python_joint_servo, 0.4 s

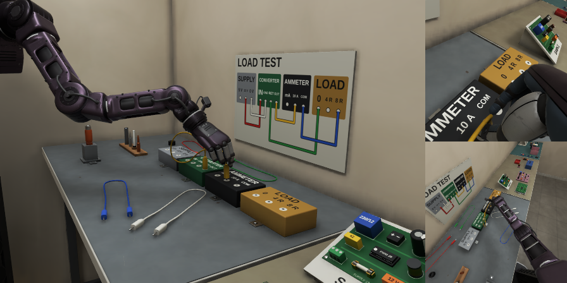R joints -20 37 76 68 13 -58 59, 80 -751 94, 34 -20 -92, -50 -86 0, 6, tips 13 25 105, 13 53 105, 5 36 60, -8 34 55, -18 34 48. Torso joints 790. Base. Camera -749 -1009 337, 92 33 -21, 34 -94 0
arm.servo_j([-0.356, 0.641, 1.330, 1.182, 0.225, -1.010, 1.022])
arm.gripper.move(0.006)
arm.move_thumb(0.013, 0.025, 0.105)
arm.move_index(0.013, 0.053, 0.105)
arm.move_middle(0.005, 0.036, 0.060)
arm.move_ring(-0.008, 0.034, 0.055)
arm.move_little(-0.018, 0.034, 0.048)
torso.move(0.790)
base.move(0.000, 0.000, 0.000)

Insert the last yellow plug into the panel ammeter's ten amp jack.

arm.servo_j([-0.338, 0.765, 1.225, 1.085, 0.138, -1.182, 1.022])
arm.gripper.move(0.007)
arm.move_middle(0.005, 0.037, 0.062)
arm.move_little(-0.018, 0.034, 0.049)
